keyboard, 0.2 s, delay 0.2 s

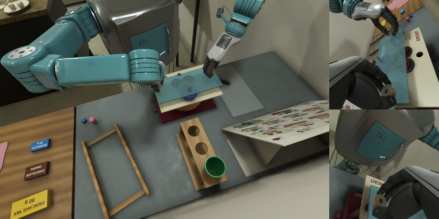R -59 432 351, 0 100 0, 19 0 98, 20, tips 14 29 124, 24 64 125, 6 62 125. L 148 432 413, 0 100 0, 67 0 75, 19, tips 16 -30 124, 24 -65 125, 5 -63 124. Base. Camera 603, -7 87 49, 100 8 0

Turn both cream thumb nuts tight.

R> x15 L> a1 e22 x15
